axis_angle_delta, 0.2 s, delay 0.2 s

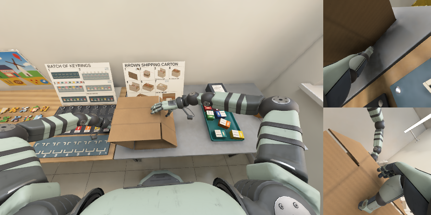R 460 -19 153, -2 52 -85, -2 85 52, 78, tips 12 -6 103, 18 90 104, 4 80 107, -10 90 102. L 443 250 -17, -3 -7 -100, -12 99 -7, 27, tips 46 -87 62, 22 -121 81, 4 -132 80, -15 -121 82. Base. Head -4 54. Camera 129 -5 669, 59 -4 -81, -7 -100 0

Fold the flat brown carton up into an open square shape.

right position: 0.2 -7.2 1.8; rotation: 1.00 0.03 -0.01 13.6; gripper: 8.1; thumb: 0.0 -0.4 0.1; index: 0.0 0.0 0.1; middle: -0.1 0.9 -0.1; ring: 0.0 0.0 0.0
left position: 0.0 0.3 1.7; rotation: 1.00 0.05 0.00 12.1; gripper: 2.6; thumb: 0.0 0.0 0.0; index: 0.0 0.0 0.0; middle: -0.1 0.3 0.5; ring: 0.0 0.0 -0.1
base: 0.0 0.0 0.0
